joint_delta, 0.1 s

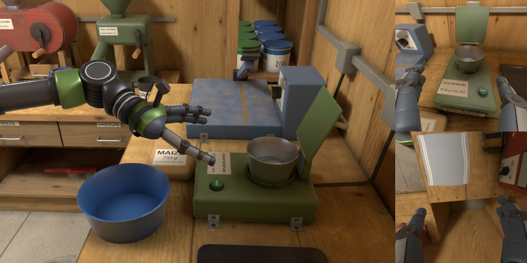R joints 42 64 22 -28 -115 -47, 528 -683 1086, 0 0 -100, 100 0 0, 126, tips 0 -75 146, 12 74 147, -12 74 147. L joints 23 -12 103 66 -61 24, 570 298 1004, 92 13 -38, 10 -99 -9, 126, tips 0 75 145, 12 -74 147, -12 -74 147. Torso joints 761. Camera 590 -293 1350, -5 87 -49, 100 5 -1

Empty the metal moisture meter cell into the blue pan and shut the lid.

R500499502500499500500 L443497501502566577500
